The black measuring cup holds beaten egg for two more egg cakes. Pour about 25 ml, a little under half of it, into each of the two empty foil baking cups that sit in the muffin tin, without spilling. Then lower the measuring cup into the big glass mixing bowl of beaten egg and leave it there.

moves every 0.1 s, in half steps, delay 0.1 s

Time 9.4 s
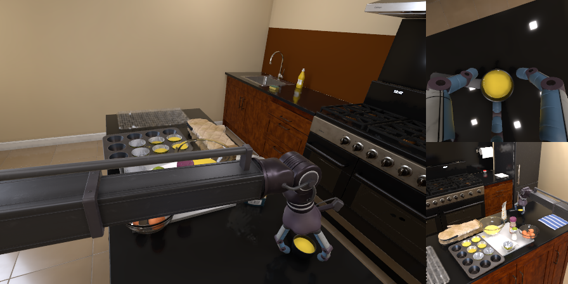C527 R569625350532595504463516409078t500453646i541523646m459523646e525567339

hold
hold
hold
hold
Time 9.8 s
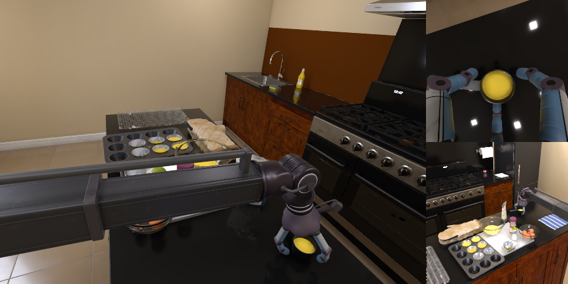C527 R569626350532595504463516409078t500453646i541523646m459523646e525567339

hold
Rt500503500i498499500m502499500
Rt500505500i496498500m504498500
hold
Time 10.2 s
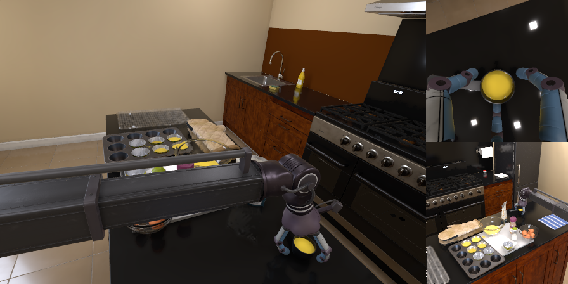C527 R569626350532595504463516409074t500456646i539523646m461523646e525567339

Rt500505500i496498500m504498500
Rt500505500i496498500m504498500
Rt500505500i496497500m504498500
Rt500505500i496497500m504497500
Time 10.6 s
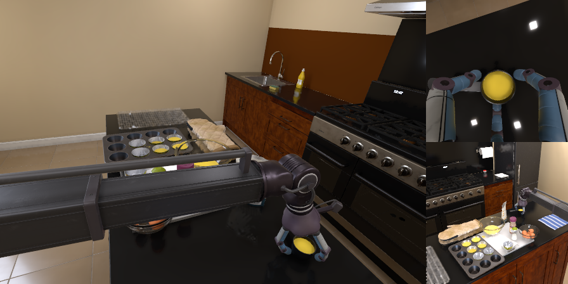C527 R569626350532595504463516409064t500462646i535520647m465520647e525567339

Rt500505500i496497500m504497500
Rt500505500i496498500m504497500
Rt500505500i496498500m504498500
Rt500505500i500501500m500501500
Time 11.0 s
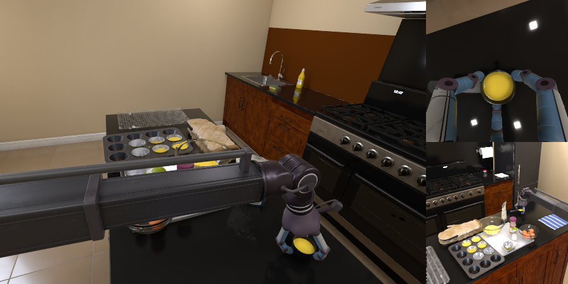C527 R569626350532595504463516409055t500467647i532518647m468518647e525567339

Rt500502499i496498499m504498499
Rt500505498i491495497m508495497
Rt500508497i487492496m513492496
hold
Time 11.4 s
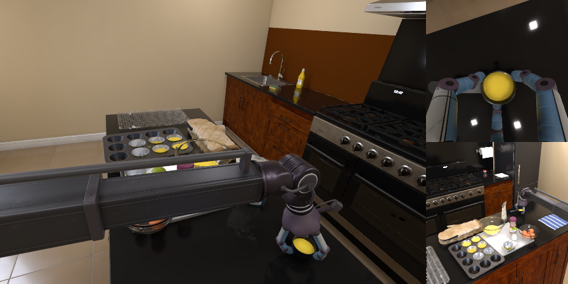C527 R569626350532595504463516409053t500468646i531517646m469518646e525567339

Ri489494497
Rt500508498i488494497
hold
hold
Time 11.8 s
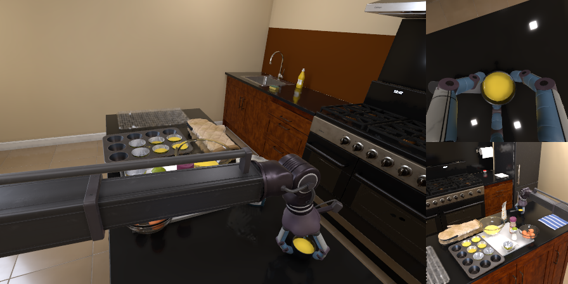C527 R569626350532595504463516409052t500468646i531517646m469517646e525567339

hold
R499496497
R499488497e499488497
R498476499e499476497
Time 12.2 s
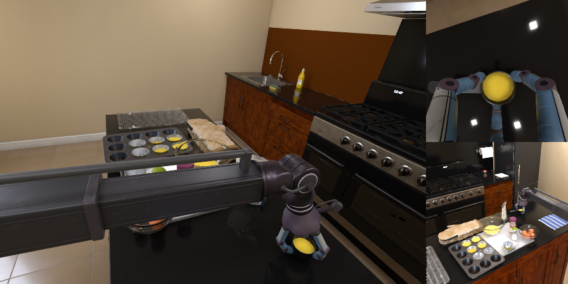C527 R569625349532595504463516409052t500468646i531517646m469517646e525567339

R500460500e500462500
R500446500e498450499
R500432500e494444499
R500428500e492442498
